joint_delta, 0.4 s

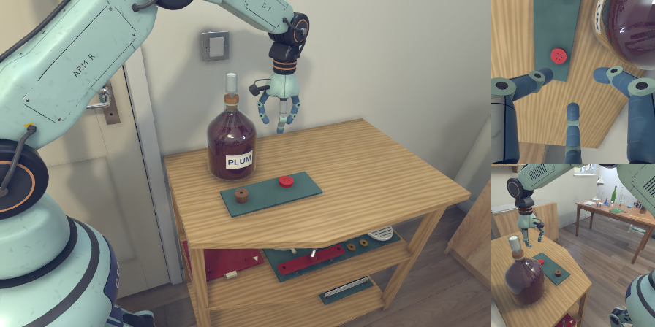R joints -21 41 71 -2 62 -48, 562 221 214, 0 0 -100, 34 94 0, 57, tips 0 -36 147, 32 18 146, -31 18 147. Torso joints 296. Base. Camera 186 -448 628, 31 74 -59, 93 -37 2

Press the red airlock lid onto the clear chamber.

R534589483502426467499t500500500i500500500m500500500
